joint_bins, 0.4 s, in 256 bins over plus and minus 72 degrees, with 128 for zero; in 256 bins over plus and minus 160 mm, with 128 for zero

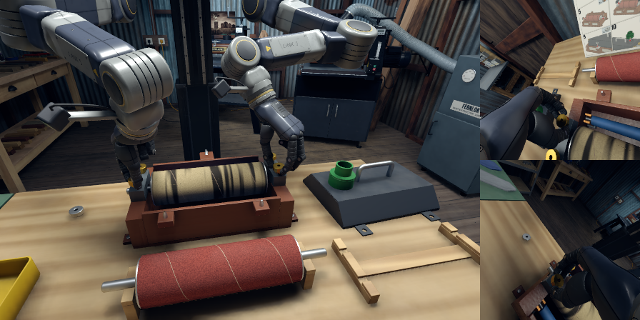R joints 11 81 -100 50 99 -112 -163, 484 -144 124, 0 0 -100, -91 -41 0, 18, tips 15 31 124, 24 64 125, 6 64 125, -10 43 56, -22 42 51. L joints 32 70 -99 101 36 -102 115, 481 154 123, 0 0 -100, -71 -71 0, 18, tips 15 -30 124, 24 -63 126, 7 -63 125, -10 -43 56, -22 -42 51. Torso joints 677. Base. Camera 931 -14 397, -86 16 -48, 18 98 0

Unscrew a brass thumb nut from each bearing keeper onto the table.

128 128 128 128 128 128 128 7 128 128 128 128 128 128 128 128 128 128 128 128 128 128 128 151 140 112 143 123 176 83 71 128 137 129 129 122 129 128 123 129 128 128 128 128 128 128 129 128 128 128
